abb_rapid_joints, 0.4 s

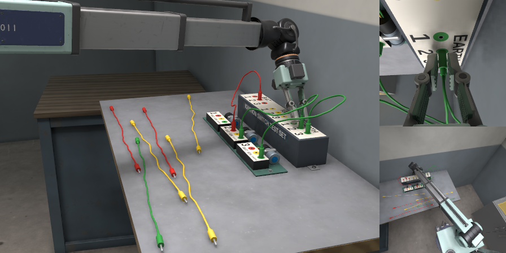R joints -18 84 222 212 -32 -94 109, 899 142 104, 1 -56 -83, 100 0 2, 13. Torso joints 703. Base. Camera 343 -805 478, 25 90 -35, 96 -27 0
MoveAbsJ [-17.6,83.6,221.6,212.1,-32.4,-93.6,108.8], vmax, fine, tool0;
g_MoveTo 13.1;
Set_torso [703.4];
Set_base [0.0,0.0,0.0];

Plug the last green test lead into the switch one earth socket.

MoveAbsJ [-17.6,84.6,220.9,211.4,-32.4,-94.5,108.3], vmax, fine, tool0;
g_MoveTo 25.7;
